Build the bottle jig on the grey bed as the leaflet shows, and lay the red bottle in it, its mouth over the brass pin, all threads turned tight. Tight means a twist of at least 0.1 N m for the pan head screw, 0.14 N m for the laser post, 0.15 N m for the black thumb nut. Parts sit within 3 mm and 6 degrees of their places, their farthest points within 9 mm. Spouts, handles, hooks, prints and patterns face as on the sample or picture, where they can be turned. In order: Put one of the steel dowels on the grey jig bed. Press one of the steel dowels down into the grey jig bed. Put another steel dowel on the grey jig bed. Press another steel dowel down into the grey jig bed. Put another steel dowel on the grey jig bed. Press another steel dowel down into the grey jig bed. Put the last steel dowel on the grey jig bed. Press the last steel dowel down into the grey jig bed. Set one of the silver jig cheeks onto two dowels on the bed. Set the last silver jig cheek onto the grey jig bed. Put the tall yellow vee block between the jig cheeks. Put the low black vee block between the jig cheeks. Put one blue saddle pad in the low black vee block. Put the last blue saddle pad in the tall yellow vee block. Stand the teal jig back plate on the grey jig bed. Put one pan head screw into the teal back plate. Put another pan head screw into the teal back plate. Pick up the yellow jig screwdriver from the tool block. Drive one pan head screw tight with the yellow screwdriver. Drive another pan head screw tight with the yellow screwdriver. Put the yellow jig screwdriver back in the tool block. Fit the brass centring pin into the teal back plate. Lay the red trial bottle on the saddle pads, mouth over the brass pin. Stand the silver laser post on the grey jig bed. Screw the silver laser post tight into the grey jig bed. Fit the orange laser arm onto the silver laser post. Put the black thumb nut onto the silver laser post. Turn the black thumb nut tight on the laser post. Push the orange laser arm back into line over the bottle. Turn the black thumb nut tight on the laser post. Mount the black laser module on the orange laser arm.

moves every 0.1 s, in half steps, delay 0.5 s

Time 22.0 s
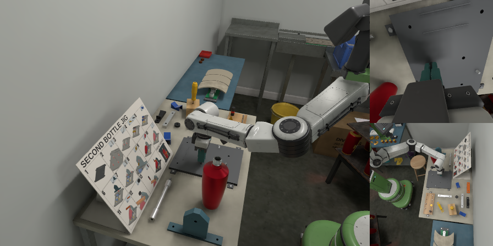C535 R528691455500600500530500595007e582612396

hold
hold
hold
hold
R500496500
R500482500e494484498
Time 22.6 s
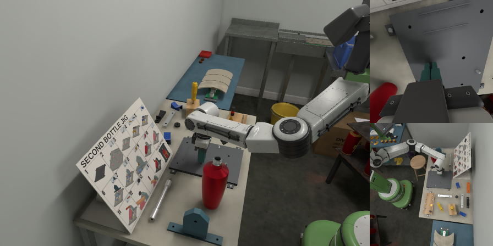C535 R528691455500600500530500595006e582612396

R502466498
R500466494
R498476492500500498500
R498486494
hold
hold
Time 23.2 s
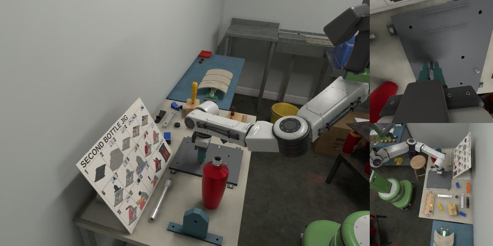C535 R527688455500600500530500595014e582611396

R500500500500500500486
hold
hold
hold
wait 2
R500500500
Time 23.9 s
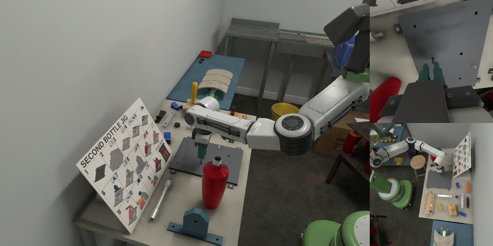C535 R527684454500600500530500595014e582608394

R500510500
R500522500
R502524500
R502522500
R504532498
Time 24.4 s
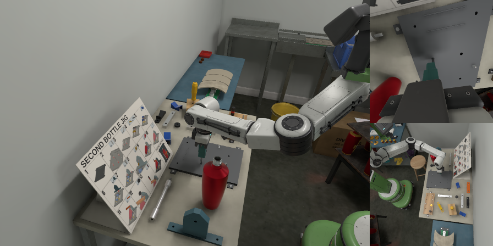C535 R527684454500600500530500595000e582608394

R504536498
R504532498
hold
hold
R506506498
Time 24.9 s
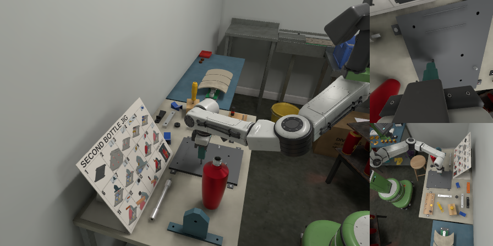C535 R527687454500600501530499595000e582610394

R510484506496500500522e494486498
R525472533498500500500e490484504
R546470559e490490510
R560482576e487500520
R564490584e485506530
R568494588e483510538
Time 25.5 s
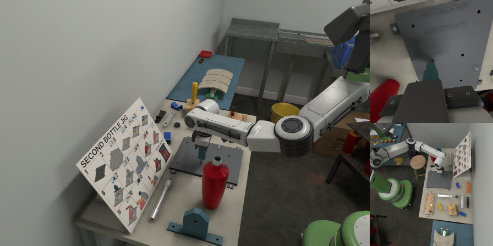C535 R528687454500600501530499595000e583610394

R570494590e481512544
R568494588e481514550
R568492588e481514556
R568492588e480512562
R568494588e480512568
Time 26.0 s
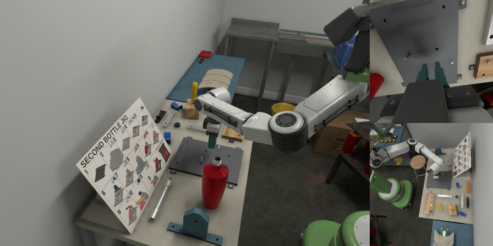C535 R541682471500600500530500595022e580609398

R568494588e482514574
R568492590e484514578
R568492590e488512584
R566494588e492510586
R566496586e496510588
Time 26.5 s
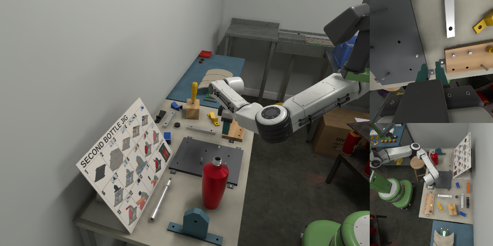C535 R559680494500600500530500595022e574612412

R562498580
R546512559
R525524533
R510526512
R504518504
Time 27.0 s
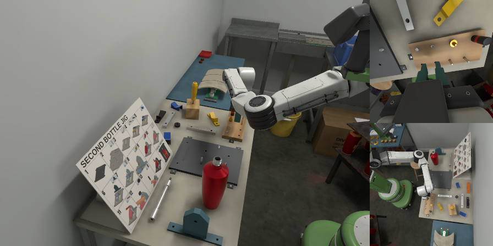C535 R577678518500600500530500595022e570615433

R500508500
R500504500
hold
hold
hold
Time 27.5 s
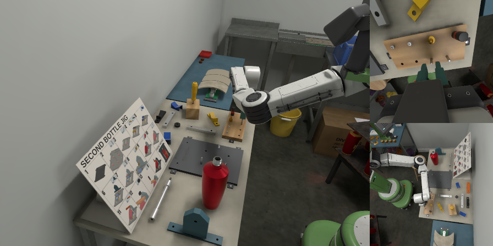C535 R585683529500600500530500596022e572619447

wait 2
R500514498
R500530498
R500536498
R500532498e504508500
R500518498
hold
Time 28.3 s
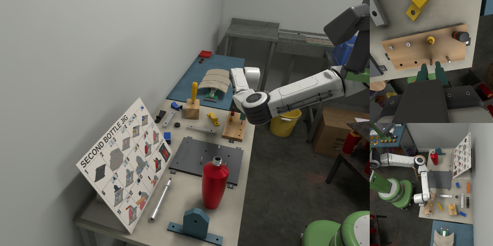C535 R585684529500600500530500595022e572620447

hold
R500500500500500502478
hold
hold
hold
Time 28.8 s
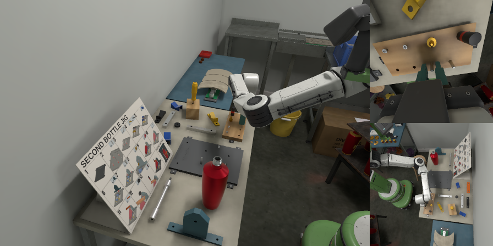C535 R585691528500600500530500595022e574622447

hold
hold
hold
hold
hold
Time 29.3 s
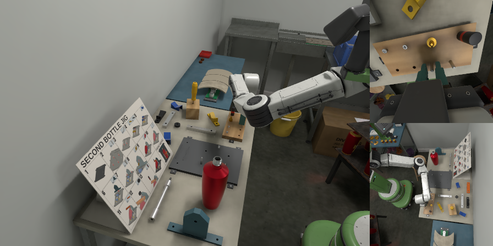C535 R585691528500600500530500595018e574622447

hold
R500474500
R500450496
R491446478
R481460454
R468478427e494482424
R462492409e500484406
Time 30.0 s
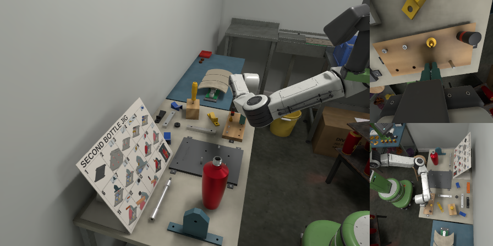C535 R585691528500600500530500595006e574622447

R459500401e509488398
R459502401e515488400
R457502401e521486402
R457502401e524484405
R457502399e528482409
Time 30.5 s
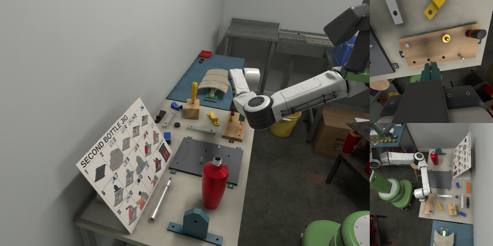C535 R580681517499600500530500595006e571618437

R459500401e532480413
R460502403e536480421
R460506409e536484431
R472518437e527496455
R487528468e517506480
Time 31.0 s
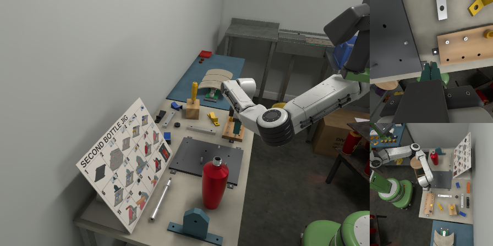C535 R569681490499600500530500595006e576614411

R494526488
R498516496
R500508500
R502504502
hold
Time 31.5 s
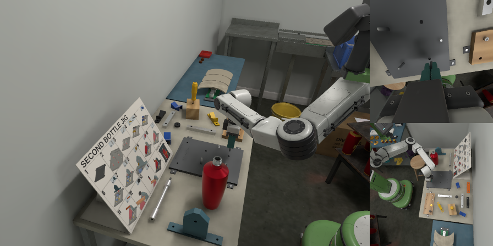C535 R560684469500600500530500595006e584610392

hold
hold
hold
hold
R500510500
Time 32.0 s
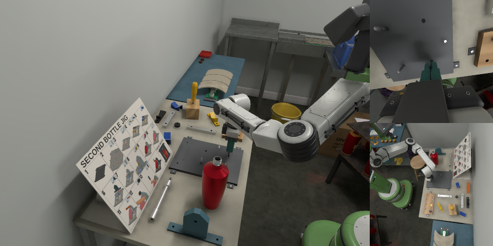C535 R560687468500600500530500595006e586612392

R500522500
R500526500
R500522500
R500522500
hold
R502518498
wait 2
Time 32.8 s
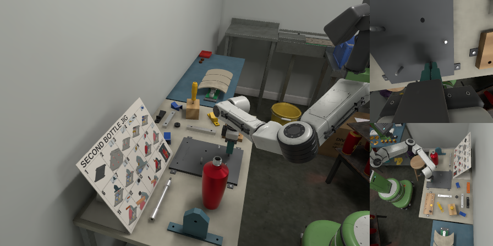C535 R560690468500600500530500595006e586614392

R500508500
R500502500500502500510
R500500500500502500508
R500500500500500500500
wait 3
R500498500
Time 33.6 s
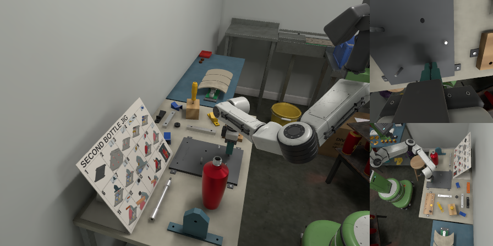C535 R559691469499600500530500595006e586614392

R500482500
R502466498
R500466494
R498476492500500498500
R498486494
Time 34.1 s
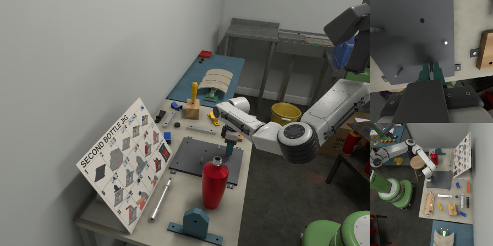C535 R559691469499600500530500595014e586614392

hold
hold
R502500500500500500486
hold
hold
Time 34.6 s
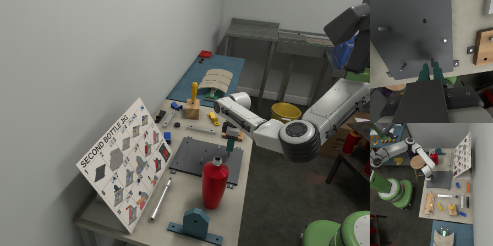C535 R559685468500600500530500595014e586611391

R500500500
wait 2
R500502500
R500512500
R500522500e500504504
R502524500
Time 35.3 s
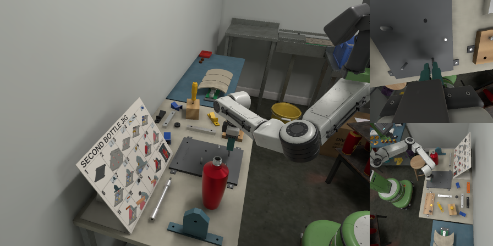C535 R559684467500600500530500595005e586611390

R502528498
R504536498
R502538496
R502534496
hold
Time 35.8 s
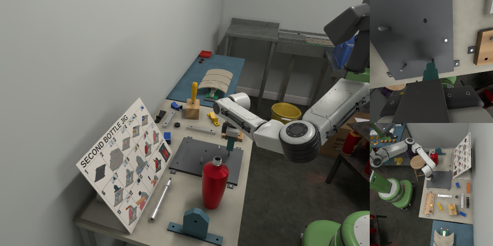C535 R559685467500600501530499595000e586611391

hold
R502508498
R504486504496500500522
R515474532
R526470563e467496543
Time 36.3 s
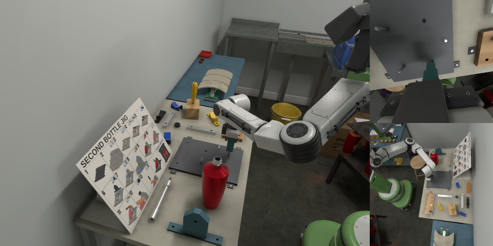C535 R559687468500600502530498595000e586612391

R536480587e460504565
R538486597e460510577
R541492601e464516585
R539492599e468516589
R541492599e474514593
R541492601e477512597
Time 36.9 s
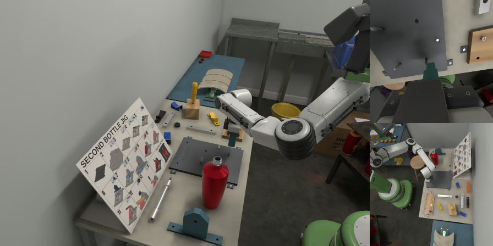C535 R562683474500600500530500595000e583612395

R541492601e481510600
R539492599e487508600
R539492599e493504602
R539494599e499502602
R540494597e503500600
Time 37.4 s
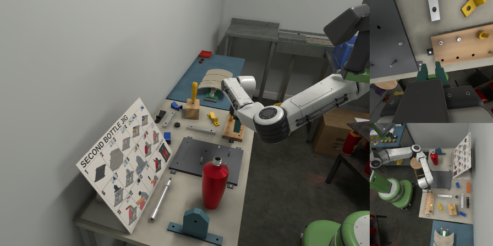C535 R572680500500600500530500595022e574615418

R538498589e508500592
R526512563
R513524534
R504524512
R502518502
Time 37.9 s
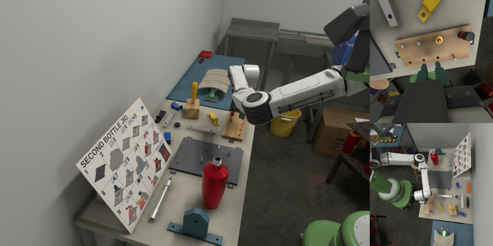C535 R583679526500600499530500595022e571617445

R500510500
hold
hold
hold
hold
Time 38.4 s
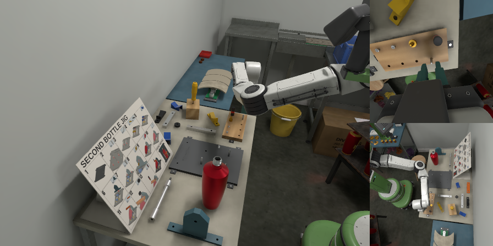C535 R589682541500600499530500595022e573618460

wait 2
R500516498
R500532498
R502538498
R502530498
R500518498
hold
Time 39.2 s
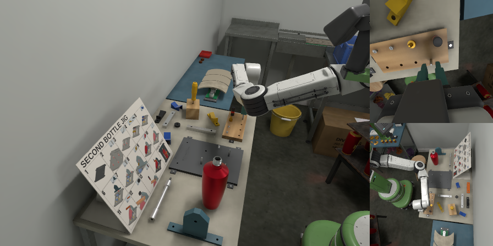C535 R589684541500600500530500595022e573619460

hold
R502500500500500500478
hold
hold
hold
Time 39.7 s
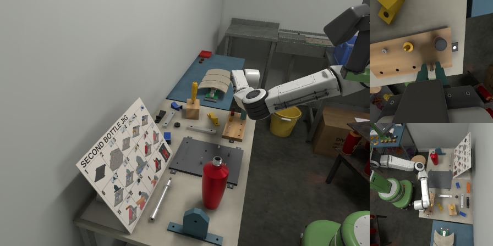C535 R589691540500600500530500595022e575623459

hold
hold
hold
hold
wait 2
R500472500e490482500
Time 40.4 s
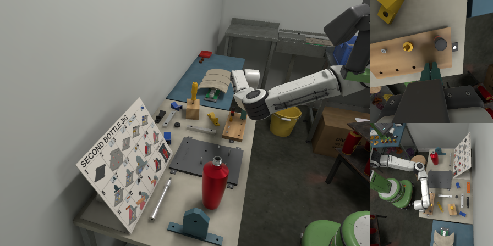C535 R589691540500600500530500595007e575623459

R496448496
R479446477
R461462455
R444478433
R432492418e486486414
R426500412e492486410
R426502412e498488412
R426502412e502488416
